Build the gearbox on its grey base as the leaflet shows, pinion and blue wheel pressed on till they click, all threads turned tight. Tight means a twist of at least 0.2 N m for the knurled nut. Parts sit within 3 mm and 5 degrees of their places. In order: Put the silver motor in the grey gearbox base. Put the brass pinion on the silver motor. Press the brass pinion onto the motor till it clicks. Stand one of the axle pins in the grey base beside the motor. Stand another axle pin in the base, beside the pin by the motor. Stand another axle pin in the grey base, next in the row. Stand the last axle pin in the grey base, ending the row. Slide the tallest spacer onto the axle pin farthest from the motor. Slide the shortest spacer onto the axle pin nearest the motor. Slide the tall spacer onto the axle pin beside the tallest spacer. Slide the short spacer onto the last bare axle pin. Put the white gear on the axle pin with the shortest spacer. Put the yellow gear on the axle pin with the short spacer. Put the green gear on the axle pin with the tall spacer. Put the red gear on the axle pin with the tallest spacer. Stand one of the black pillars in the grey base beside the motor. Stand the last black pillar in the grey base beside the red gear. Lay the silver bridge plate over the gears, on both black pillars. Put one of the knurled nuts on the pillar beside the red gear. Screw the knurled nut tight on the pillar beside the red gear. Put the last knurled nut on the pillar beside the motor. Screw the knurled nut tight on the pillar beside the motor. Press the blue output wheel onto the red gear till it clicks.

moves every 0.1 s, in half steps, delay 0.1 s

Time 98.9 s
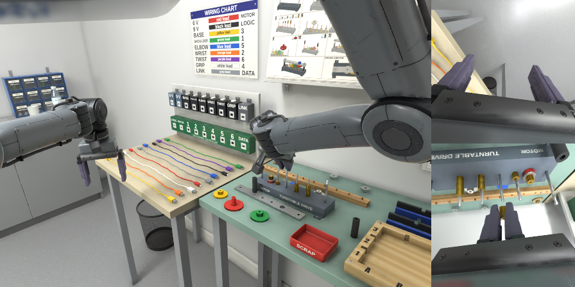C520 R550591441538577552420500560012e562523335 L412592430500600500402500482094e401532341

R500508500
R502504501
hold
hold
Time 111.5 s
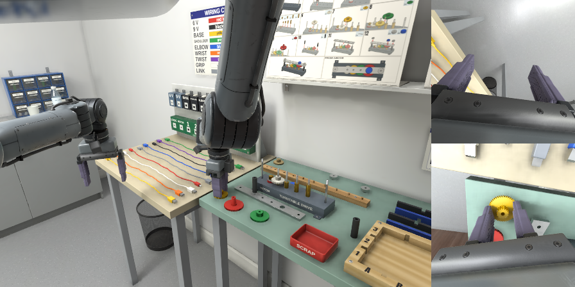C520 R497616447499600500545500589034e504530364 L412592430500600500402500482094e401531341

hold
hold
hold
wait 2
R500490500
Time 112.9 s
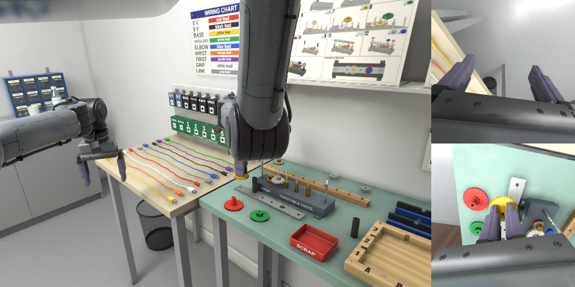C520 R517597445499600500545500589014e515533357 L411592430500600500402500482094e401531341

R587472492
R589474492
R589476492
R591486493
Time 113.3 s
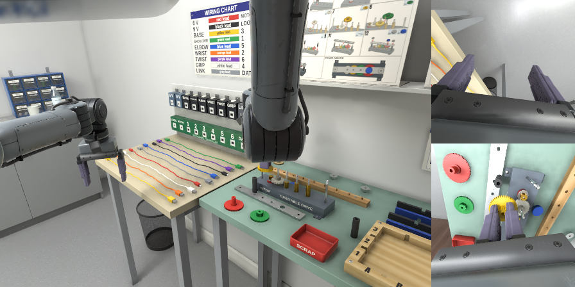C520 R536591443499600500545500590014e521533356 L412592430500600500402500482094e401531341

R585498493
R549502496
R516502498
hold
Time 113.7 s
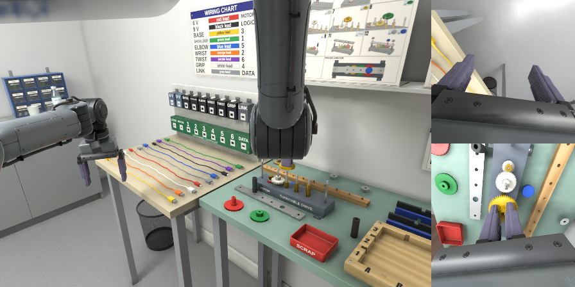C520 R550590442499600500545500589014e524533357 L412592430500600500402500482094e401531341

R500500500
R500500500
R500510500
R502518501
R502516501
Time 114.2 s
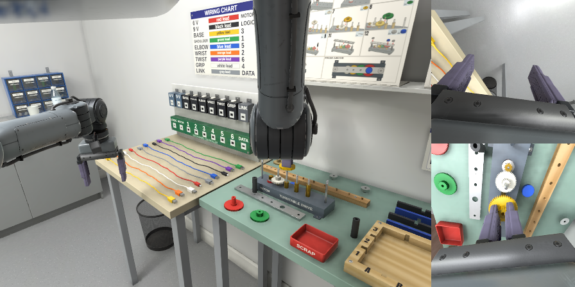C520 R550591442499600500545500589014e524533357 L412592430500600500402500482094e401531341

R500510500
R500508500
R500508500
R498506499
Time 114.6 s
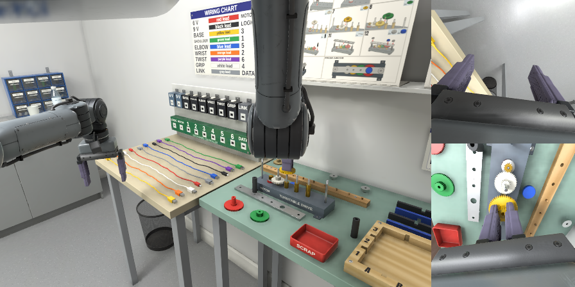C520 R551594442499600500545500589014e523533358 L412592430500600500402500482094e401531341

hold
hold
hold
R500514500
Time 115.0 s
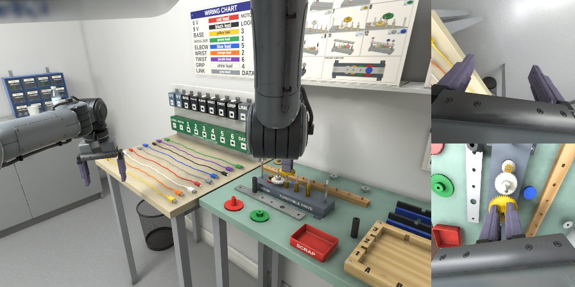C520 R551594442499600500545500589014e523533357 L412592430500600500402500482094e401531341

R500528500
R499534502
R499530502
R500522500
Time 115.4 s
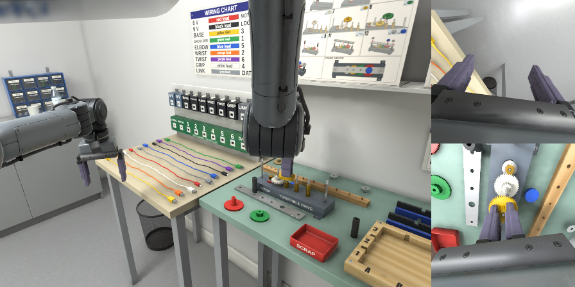C520 R550600442499600500545501589014e522533359 L412592430500600500402500482094e401531341

R500512500501500498510
R500506500
hold
hold
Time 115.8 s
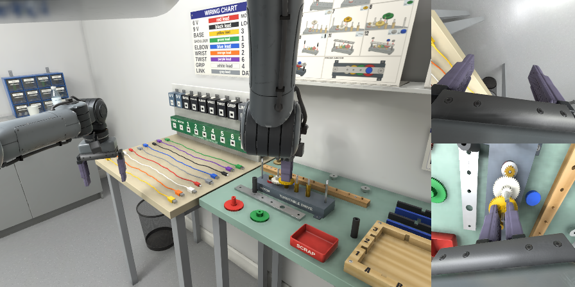C520 R550603442500600500545500589014e521532359 L412592430500600500402500482094e401531341

hold
hold
R500494500
R500466500
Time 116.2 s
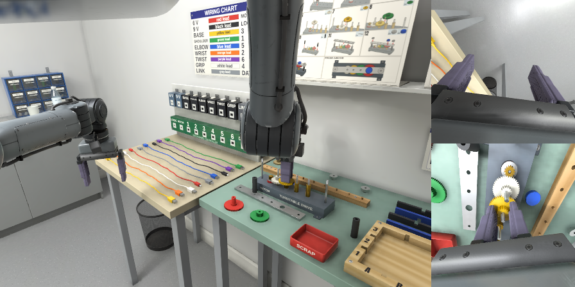C520 R550603442500600500545500589024e521532359 L412592430500600500402500482094e401531341

R496440494500500500512
R472450467500494500500
R445480439498490499500
R432516428497488501500
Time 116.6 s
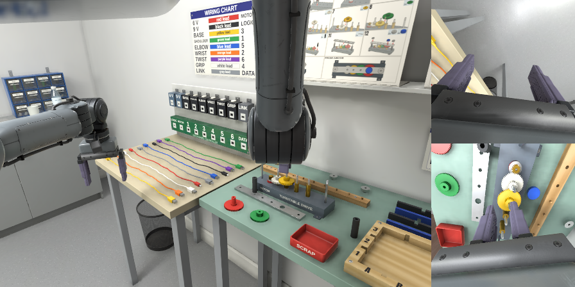C520 R546593438500600500542499591033e523534354 L412592431500600500402500482094e401531341

R435540431499488502500
R438548434500488500500
R440550435500488500500
R449548443500490500500
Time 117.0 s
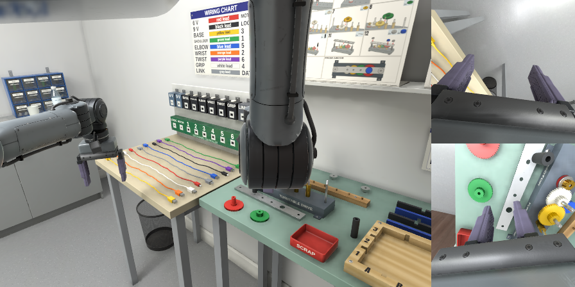C520 R532601423500600500534500594036e518535337 L412592431500600500402500482094e401531341

R461544457500492500500e485496457
R479528477
hold
hold
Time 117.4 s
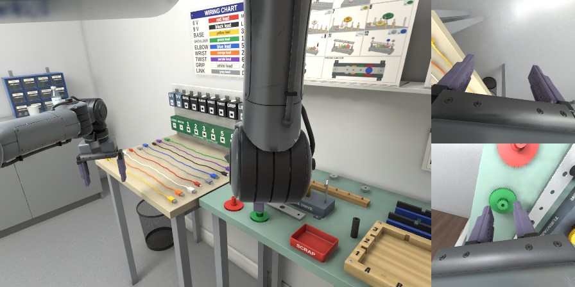C520 R525609415501600500529500596036e514535328 L412592430500600500402500482094e401531341

hold
R498514499
R498526499499498502500
R497528501
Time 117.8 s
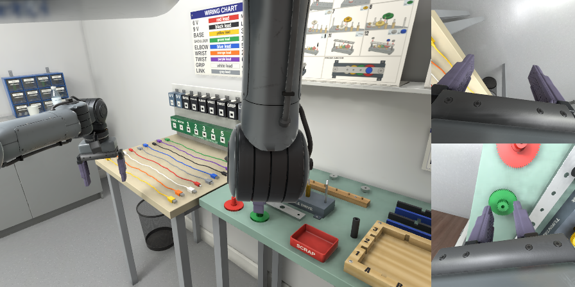C520 R525611415500600500529500596036e514535329 L412592430500600500402500482094e401531341

R500526500500500500500
R500518500
R500508500
hold
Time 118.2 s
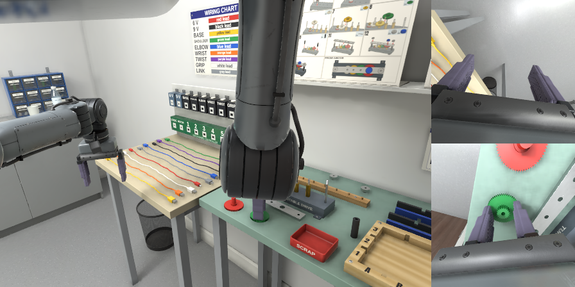C520 R525616415500600500529500596036e511535331 L412592430500600500402500482094e401531341

R502502501
R500500500500500500464
R500500500
hold
hold
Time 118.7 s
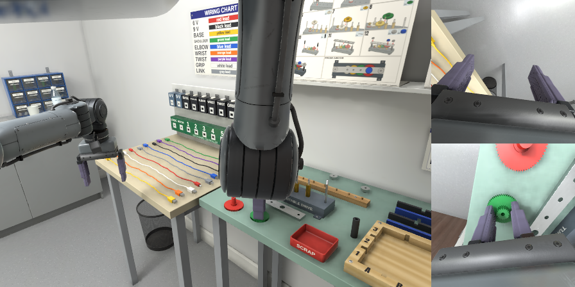C520 R525616415500600500529500596022e511535331 L412592430500600500402500482094e401531341

hold
hold
R500498500
R500490500
R504476501
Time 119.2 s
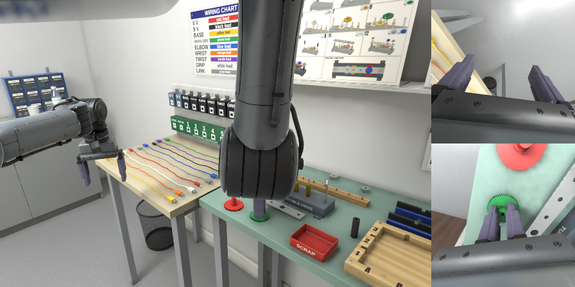C520 R525615415500600500529500596016e511535331 L412592430500600500402500482094e401531341

R528454517
R554436537
R570430547
R571434548
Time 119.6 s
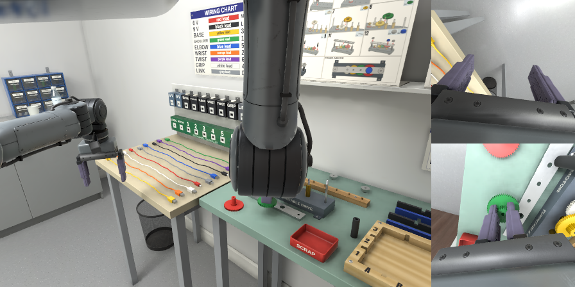C520 R533604420500600500529500596016e515535332 L412592430500600500402500482094e401531341

R573438549
R573442549
R573460549
R568482544
